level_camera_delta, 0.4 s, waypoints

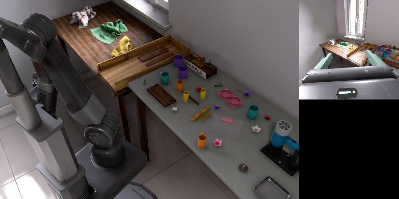R -458 777 1018, 25 7 97, 97 -5 -25, 110. Base. Camera 1068, -3 69 73, 100 5 0

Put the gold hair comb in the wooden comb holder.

R500500500500500500500 B556600424
